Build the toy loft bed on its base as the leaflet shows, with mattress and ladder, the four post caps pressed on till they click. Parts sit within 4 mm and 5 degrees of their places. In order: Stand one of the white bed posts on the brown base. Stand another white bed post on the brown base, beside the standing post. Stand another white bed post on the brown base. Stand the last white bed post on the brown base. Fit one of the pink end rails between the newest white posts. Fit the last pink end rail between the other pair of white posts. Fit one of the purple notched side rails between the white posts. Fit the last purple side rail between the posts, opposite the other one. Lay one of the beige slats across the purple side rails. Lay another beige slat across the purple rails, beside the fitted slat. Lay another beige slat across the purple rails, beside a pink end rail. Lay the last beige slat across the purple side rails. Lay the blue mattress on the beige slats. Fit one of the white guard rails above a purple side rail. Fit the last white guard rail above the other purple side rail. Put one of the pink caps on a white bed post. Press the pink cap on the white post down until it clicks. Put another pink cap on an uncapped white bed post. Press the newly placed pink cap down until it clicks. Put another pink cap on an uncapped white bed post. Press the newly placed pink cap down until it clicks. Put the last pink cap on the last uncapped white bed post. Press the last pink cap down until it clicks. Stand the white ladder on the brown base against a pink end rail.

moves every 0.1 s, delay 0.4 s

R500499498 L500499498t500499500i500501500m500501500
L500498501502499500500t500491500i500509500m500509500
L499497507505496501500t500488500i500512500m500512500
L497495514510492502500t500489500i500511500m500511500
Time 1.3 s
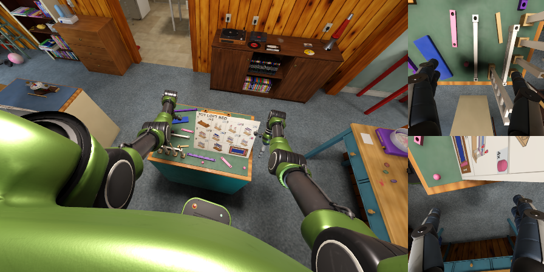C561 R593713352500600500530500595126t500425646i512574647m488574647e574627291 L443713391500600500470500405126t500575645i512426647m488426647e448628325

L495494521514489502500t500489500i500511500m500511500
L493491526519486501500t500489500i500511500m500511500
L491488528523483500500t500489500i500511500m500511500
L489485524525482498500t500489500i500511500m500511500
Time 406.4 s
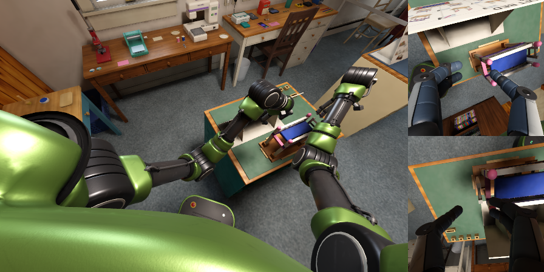C561 R652638366500600502407501463049t500466645i512532647m488532647e593618291 L576628346525595520596473504050t500534645i512467646m488467646e492636294

R499498499501500500500
R498498499
hold
hold
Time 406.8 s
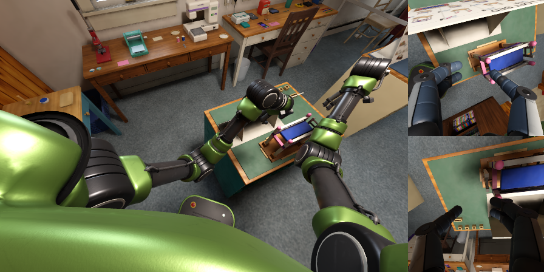C561 R654629368505599510407508464050t500466645i512533647m488533647e594616292 L575627345527594521596472504050t500534645i512467646m488467646e492637294

R499499499
hold
hold
hold
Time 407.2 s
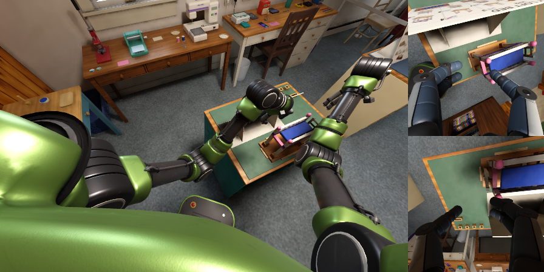C561 R654629369505599511407508464050t500466645i512533647m488533647e594616292 L575627345527594521596472504050t500534645i512467646m488467646e492637294

hold
hold
hold
hold
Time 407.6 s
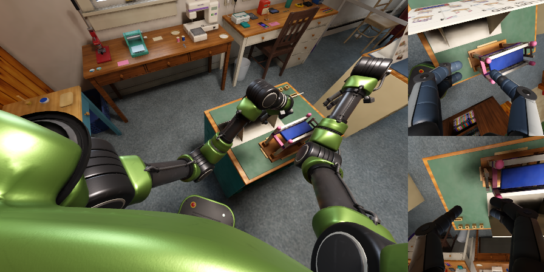C561 R654629369504599511407508464050t500466645i512533647m488533647e594616292 L575627345527594521596472504050t500534645i512467646m488467646e492637294

hold
hold
hold
hold
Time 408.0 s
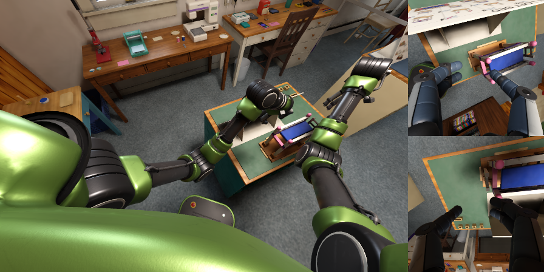C561 R654629369504599511407508464050t500466645i512533647m488533647e594616292 L575627345527594521596472504050t500534645i512467646m488467646e492637294

done
